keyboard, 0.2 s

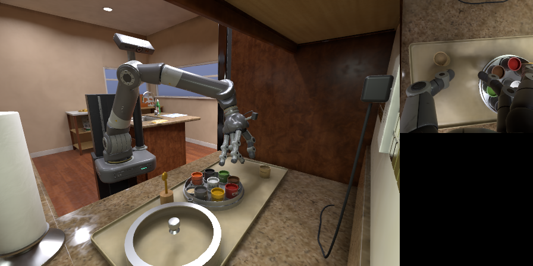R 184 261 681, 29 90 -32, -71 -2 -70, 53, tips 0 -39 176, 30 121 160, 0 37 178, -30 120 161. Camera 371, 0 24 97, 100 1 0

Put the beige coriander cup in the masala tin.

> d40 f1 w11 e1 index 0 1 -1 ring 0 3 -3
